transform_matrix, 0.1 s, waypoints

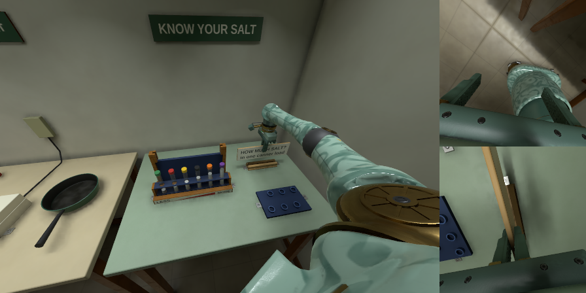R 479 -627 929, 0 0 -100, 89 -46 0, 8. L 278 239 761, 0 0 -100, 0 -100 0, 110. Base. Head -38 37. Camera 125 -54 1418, 63 -49 -60, -61 -79 0
right matrix: 0.459 0.888 0.004 0.479 0.888 -0.459 -0.001 -0.627 0.001 0.004 -1.000 0.929; gripper: 0.008
left matrix: 1.000 0.000 -0.001 0.278 0.000 -1.000 0.000 0.239 -0.001 0.000 -1.000 0.761; gripper: 0.110
base: 0.000 0.000 0.000
head: -0.656 0.643

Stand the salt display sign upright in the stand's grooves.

right matrix: 0.458 0.889 0.000 0.480 0.889 -0.458 0.007 -0.622 0.006 -0.003 -1.000 0.957; gripper: 0.000
left matrix: 1.000 0.000 0.000 0.278 0.000 -1.000 0.000 0.240 0.000 0.000 -1.000 0.761
base: 0.000 0.000 0.001
head: -0.641 0.656
